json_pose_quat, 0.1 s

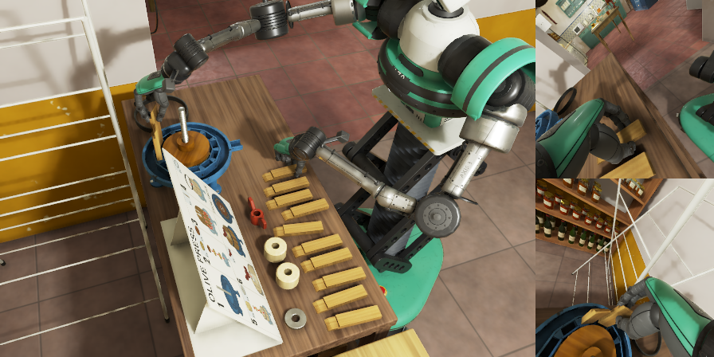R 669 -254 197, 5 1 -100, 76 -65 3, 10, tips 15 33 124, 24 58 125, 7 59 125, -10 43 56, -22 42 51. L 345 -86 15, 0 0 -100, 13 99 0, 24, tips 15 -26 125, 24 -65 125, 6 -65 125, -11 -43 55, -22 -42 51. Base. Camera 877 710 1018, -33 -59 -74, -88 47 2
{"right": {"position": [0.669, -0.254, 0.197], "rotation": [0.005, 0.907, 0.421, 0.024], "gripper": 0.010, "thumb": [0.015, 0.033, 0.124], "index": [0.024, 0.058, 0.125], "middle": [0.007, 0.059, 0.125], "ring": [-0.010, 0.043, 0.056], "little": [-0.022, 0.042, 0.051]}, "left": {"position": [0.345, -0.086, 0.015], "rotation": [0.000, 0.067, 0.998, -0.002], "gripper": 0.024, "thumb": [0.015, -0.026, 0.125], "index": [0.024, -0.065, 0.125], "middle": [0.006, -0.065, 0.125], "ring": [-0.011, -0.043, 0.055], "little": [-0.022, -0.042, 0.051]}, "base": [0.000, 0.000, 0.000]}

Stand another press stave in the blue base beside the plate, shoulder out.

{"right": {"position": [0.669, -0.253, 0.194], "rotation": [0.009, 0.907, 0.420, 0.024], "gripper": 0.000, "thumb": [0.015, 0.042, 0.121], "index": [0.023, 0.053, 0.124], "middle": [0.006, 0.055, 0.124], "ring": [-0.010, 0.043, 0.055], "little": [-0.021, 0.041, 0.051]}, "left": {"position": [0.346, -0.086, 0.014], "rotation": [0.000, 0.067, 0.998, -0.003], "gripper": 0.009, "thumb": [0.016, -0.037, 0.122], "index": [0.023, -0.059, 0.124], "middle": [0.006, -0.059, 0.123], "ring": [-0.010, -0.043, 0.056], "little": [-0.022, -0.042, 0.050]}}
